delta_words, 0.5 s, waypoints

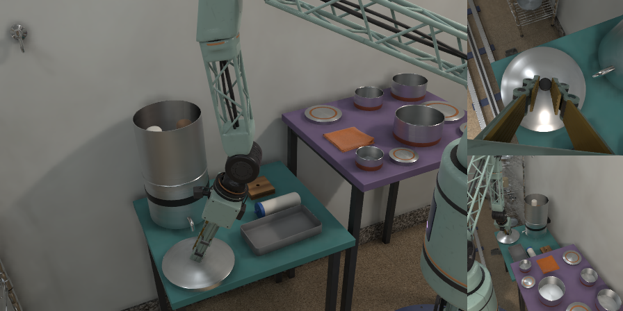R -151 927 992, -42 91 6, 14 0 99, 26. Base. Camera 983, -3 53 85, 100 6 0

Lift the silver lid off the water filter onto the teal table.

R down 1 open 19 B500500500
